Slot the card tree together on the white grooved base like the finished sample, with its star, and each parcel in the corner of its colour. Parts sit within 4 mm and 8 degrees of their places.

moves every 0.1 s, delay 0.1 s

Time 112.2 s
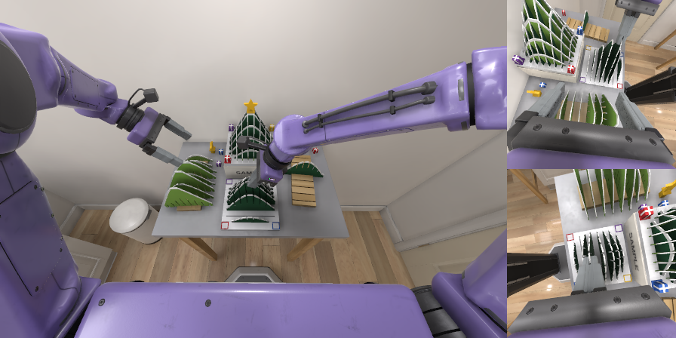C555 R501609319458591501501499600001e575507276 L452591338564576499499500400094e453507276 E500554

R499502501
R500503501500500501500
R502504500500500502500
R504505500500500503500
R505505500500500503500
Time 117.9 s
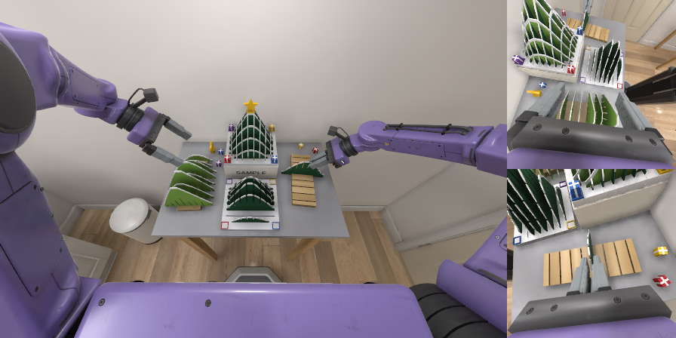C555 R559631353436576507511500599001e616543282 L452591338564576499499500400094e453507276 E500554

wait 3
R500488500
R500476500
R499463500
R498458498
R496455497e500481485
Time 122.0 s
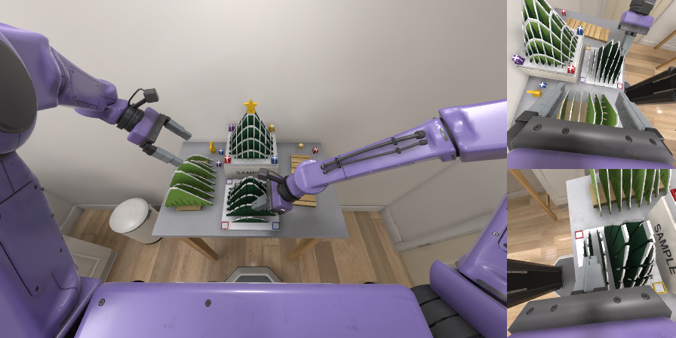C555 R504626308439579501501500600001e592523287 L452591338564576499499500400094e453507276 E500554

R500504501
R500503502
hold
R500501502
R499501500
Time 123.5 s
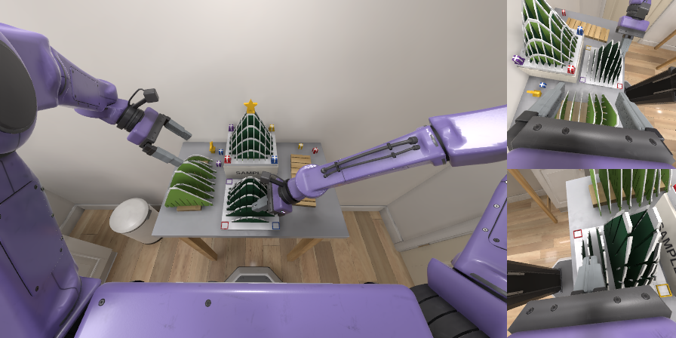C555 R504630308436576501501500600001e595528290 L452591338564576499499500400094e453507276 E500554

hold
hold
R500501499500500500512
R500501498
hold
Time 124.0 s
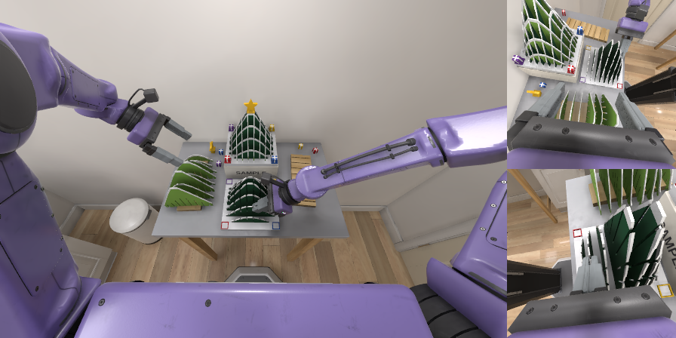C555 R504631308436576501501500600013e595529290 L452591338564576499499500400094e453507276 E500554

hold
hold
R500486500 L495505486501499502460
R500473500 L489510472502498504460
R500461500 L482516455503497506460e509489475
R500458498 L480518447504497507460e509489472
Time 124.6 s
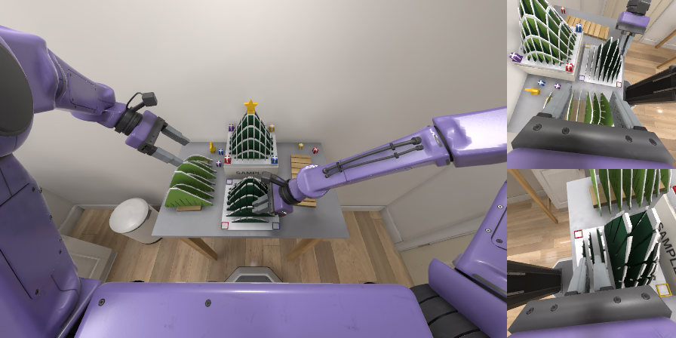C555 R504626307436576501501500600013e597524285 L450593332562578501500501400054e456505271 E500554

R501457499 L482516451503498506460e509492476
R503458502 L486513463502498505489
R507460505 L492507481501499503500
R511461508e516493472 L497504493
R515462510e519497474
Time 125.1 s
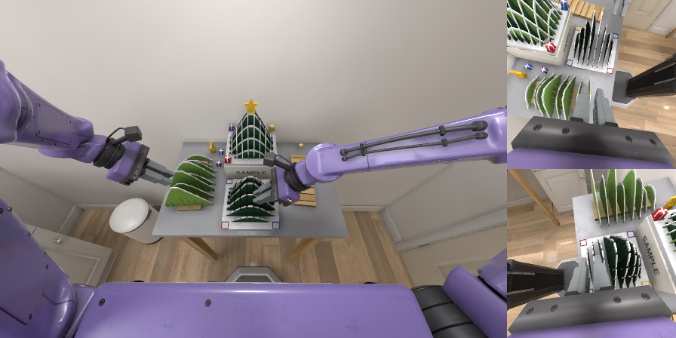C555 R506607308436577501501500600013e601517272 L444599316557582507503506400013e459503264 E500554

R519464512 L500500500
R528467517
R537471523
R546478529 L500500500
R552486532e524518488
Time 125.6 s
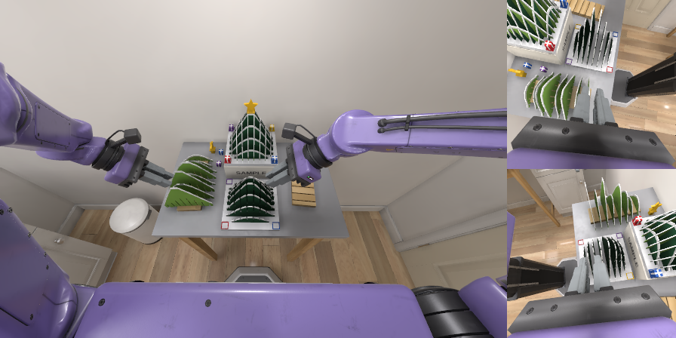C555 R517592315435576501501499600013e611519262 L444599316556582506503506400013e459503265 E500554

R555494534e522520493
R556500534e519521498
R555504534e514518501
R552506532e511516504
R543505527e507512505
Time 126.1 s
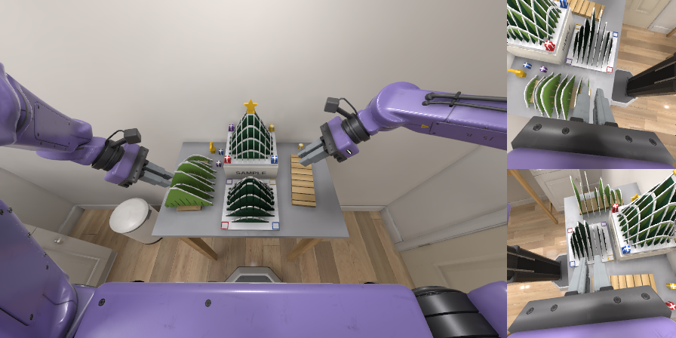C555 R541590329435576501501500600013e619527260 L444599316556582506503506400013e458503264 E500554

R532504520e504509505
R518503511
hold
hold
hold
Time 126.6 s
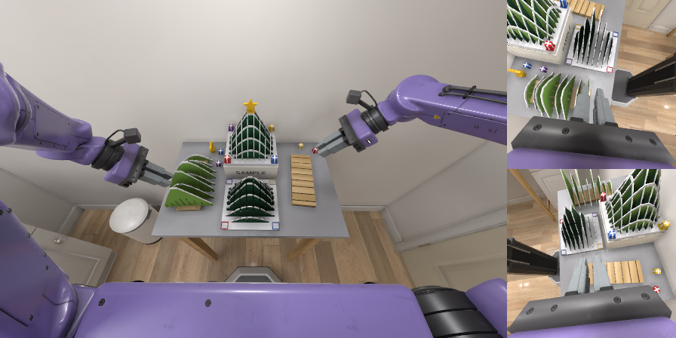C555 R552591336435576501501500600013e621530261 L444599316556582506503506400013e458503264 E500554

hold
L500510501
L500519501
L500525501
L499524501
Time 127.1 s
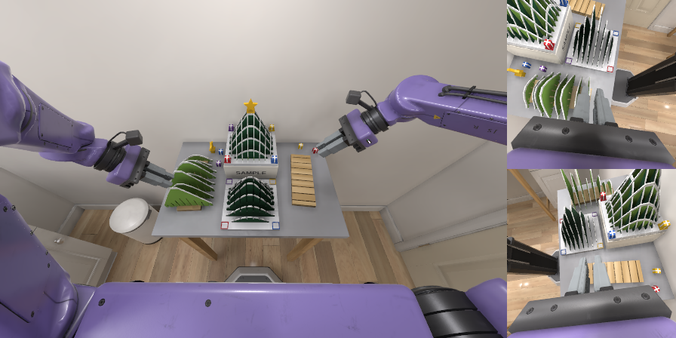C555 R552591336436576501501500600013e621530261 L443603316556582506503506400013e457504268 E500554

L499520501e489502512
L499515500e487500508
L500509500
hold
hold
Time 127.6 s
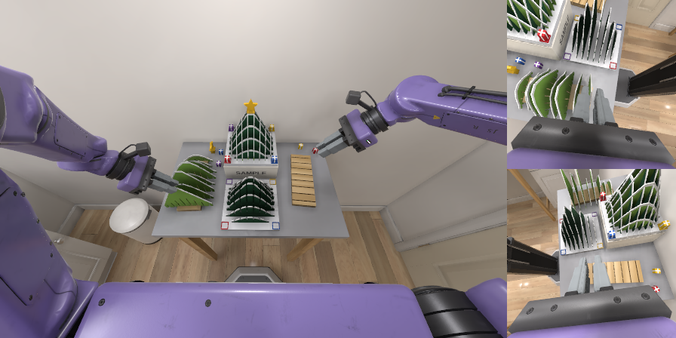C555 R552592336436577501501500600013e621530261 L443610316556582506503505400013e453505272 E500554

hold
L500500500500500500487
hold
hold
hold
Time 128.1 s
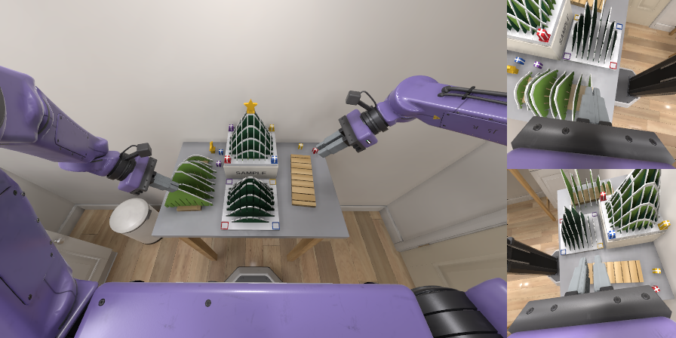C555 R552592336436576501501500600013e621530261 L443611317556582506503506400001e453505272 E500554

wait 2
L495490499
L490479498
L483463498
L479452497e499489473
L477443497500501500500e499490471
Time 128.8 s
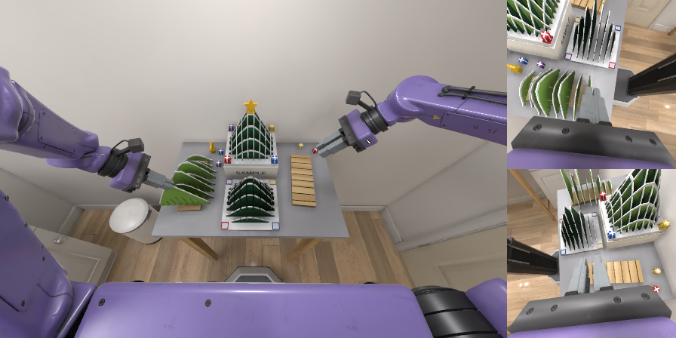C555 R552592336436576501501500600013e621530261 L441605316556582506503505400001e453503268 E500554

L479439498500503500500e504494477
L488438502499508500500e509498486
L499439507499514500500e512501495
L512448513499519501500e509502500
L523458516499522501500e503501503
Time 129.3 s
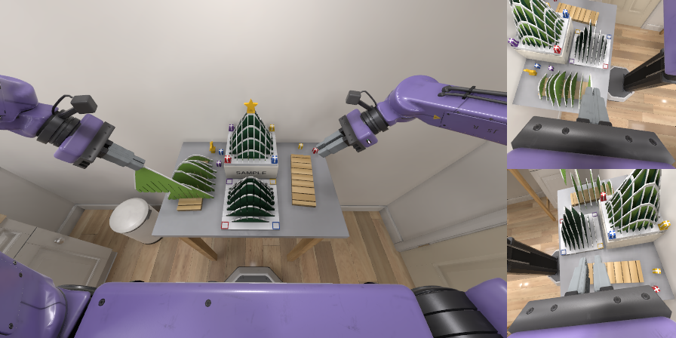C555 R552591336436577501501500600013e621530261 L434576317556583500493505400001e456500259 E500554

L531470518499523500500e498501505
L535478519499523499500e496501508
L538485519499523499500
L539488518500523500500
L540490516500523500500
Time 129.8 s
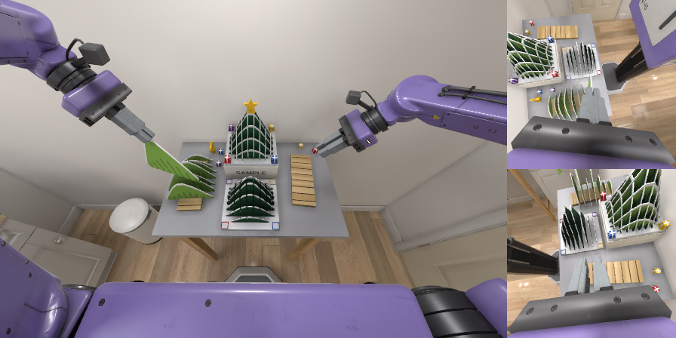C555 R552591336436577501501500600013e621530261 L448564324552583480459503409001e455501262 E500554

L539491513500523500500e501505514
L539491509499523500500e499505514
L538491506499523500500e495504512
L538490503500522500500e494503510
L537490500500522500500e492503510
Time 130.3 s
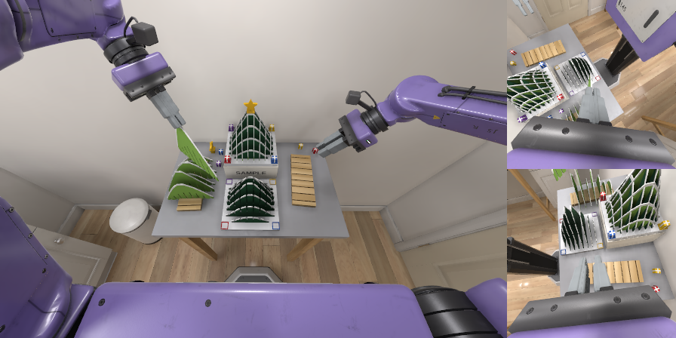C555 R552592336436577501501500600013e621530261 L465560329540583462430502429001e454503268 E500554

L537490497500522500500e493503510
L538490494499523500500e492504512
L537490491499523500500e494504512
L537490489499523500500e495505512
L537490488499522500500e497506513
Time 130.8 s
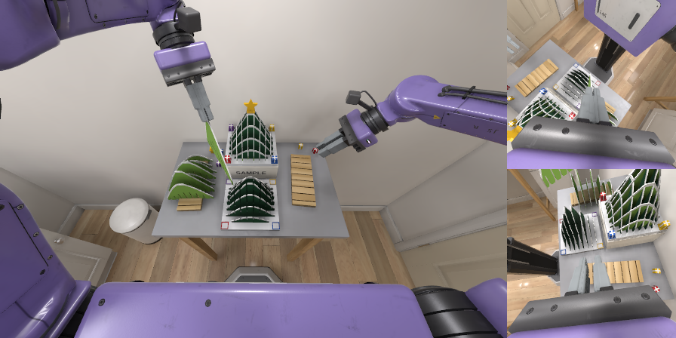C555 R552591336436577501501500600013e621530261 L481556327524583450410501457001e451505273 E500554

L537491487499522500500e499508515
L537494487499522500500e504510516
L535501488500522500500e507512517
L531516490500519500500e510512515
L525530492499515499500
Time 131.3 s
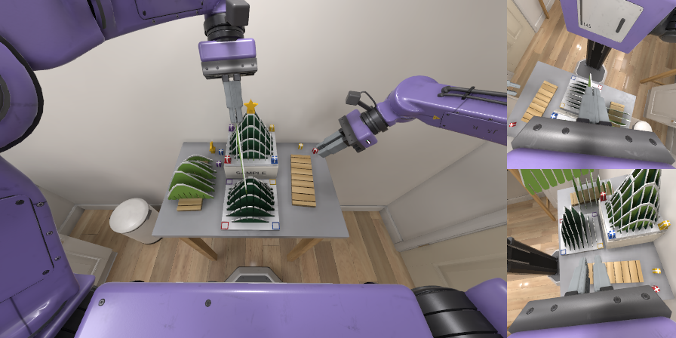C555 R552592336436577501501500600013e621530261 L497554322505583444400500490001e453509280 E500554

L515535495499509499500
L507530498
L501518500e501502502
Le498501502
L499502499
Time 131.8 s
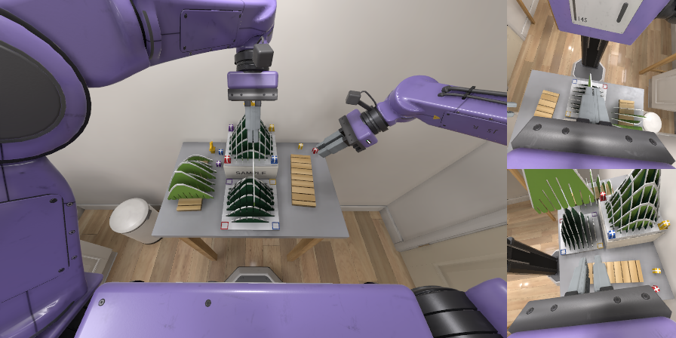C555 R552592336436576501501500600013e621530261 L503566320500582443400500501001e456511282 E500554

hold
hold
hold
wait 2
L500505500500501501500
L500511500500501502500
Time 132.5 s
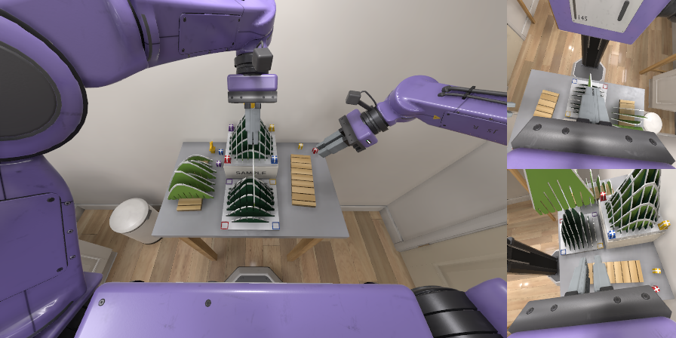C555 R552591336436576501501500600013e621530261 L503566320500582443400501501001e456511282 E500554

L500519500
L500524501
L500530501
L499536500e501505506
L499538500e497507510
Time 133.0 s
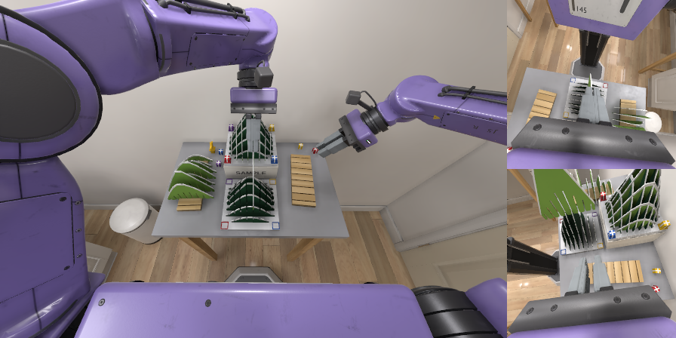C555 R552591336436576501501500600013e621530261 L503575320498582443400499502001e458513283 E500554

L500537500e496507510
L500531500501500500500e499507508
L500527500e502505505
L500526500
R500499500 L500527500
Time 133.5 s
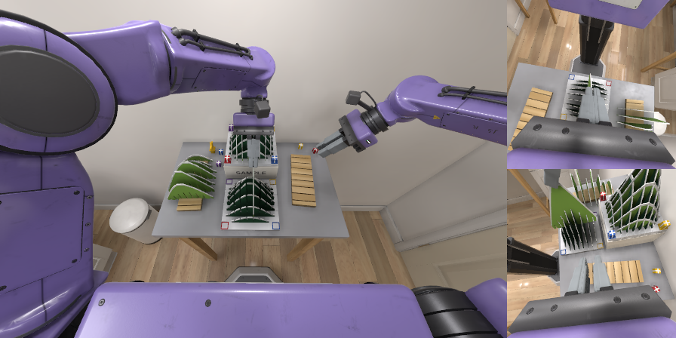C555 R552591336436576501501500600013e621530261 L503590320498583444400499502001e458516287 E500554

L500529500
L500530500
L500530500e501511511
L500529500e496512513
L500525500
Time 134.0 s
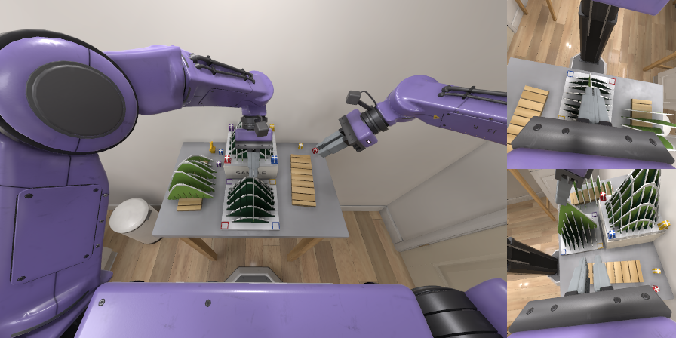C555 R552591336436576501501500600013e621530261 L503602320498583444400499502001e459520291 E500554

L500519500
L500511500
hold
hold
L500500500500500500512
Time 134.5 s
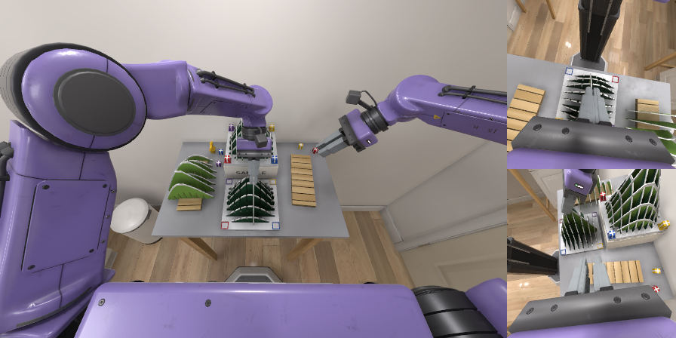C555 R552591336436576501501500600013e621530261 L503608320498583444400499502001e458522293 E500554

L500499500
hold
hold
hold
hold
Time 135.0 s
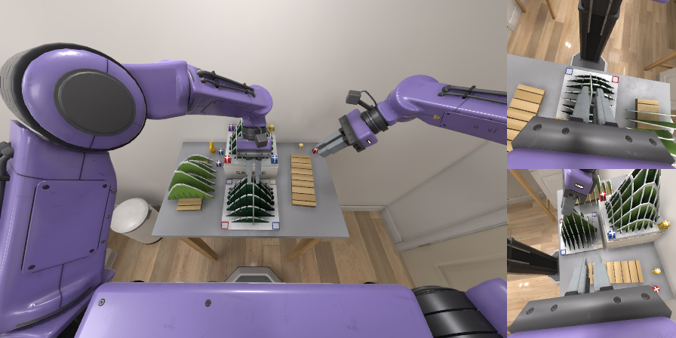C555 R552591336436576501501500600013e621530261 L503608320498583444400499502013e458522293 E500554

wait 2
L499485500
L498471500500499500500
L492458501500494500500
L485458501500488499500
L477468502500482499500
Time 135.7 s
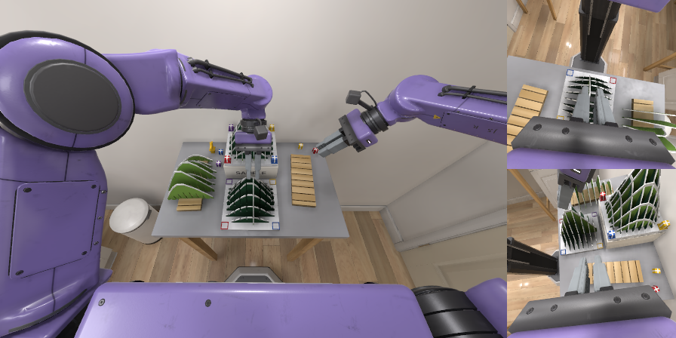C555 R552591336436576501501500600013e620530261 L501598320500583444400499498013e454517289 E500554

L473481503501479499500
L471494504501477500500
L472500504500477500500
L472504504500477499500
L472505505500478499500
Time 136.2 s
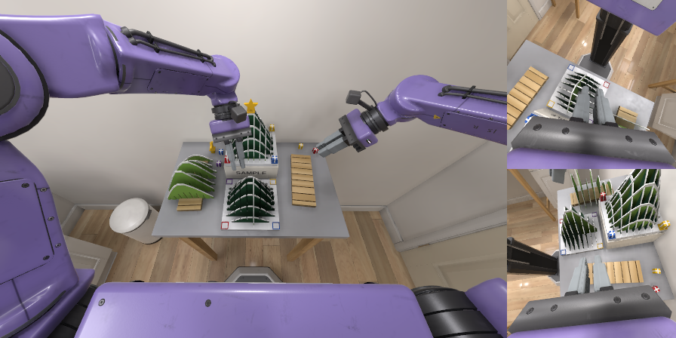C555 R552591336436576501501500600013e621530261 L491592321517583447405500469013e445511284 E500554

L471505505501478499500
L470505505501478500500
L471504505501477500500
L471504506501477500500
L471504506501477499500
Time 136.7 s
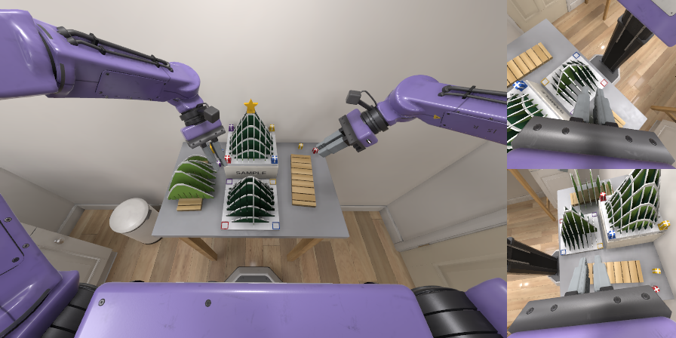C555 R552591336436576501501500600013e621530261 L477594324536583458423502436013e433507277 E500554

L470505506501477499500
L470505506501477499500
L470505506500477500500
L470504506500478500500
L470504506501478500500
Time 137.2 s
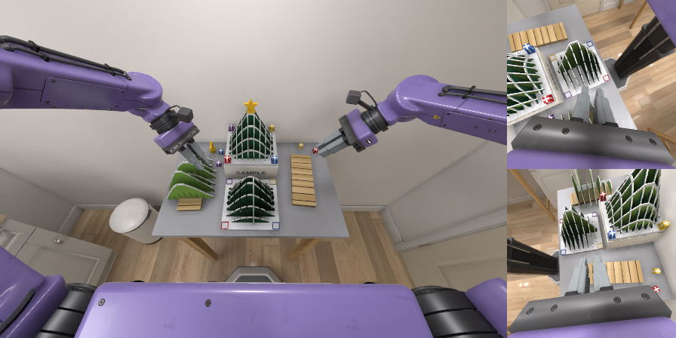C555 R552591336436576501501500600013e621530261 L464596327550583475450503413013e425505270 E500554

L470504506501478500500
L469505507501477500500
L469505507501477499500
L469505507501477499500
L472504506501479499500
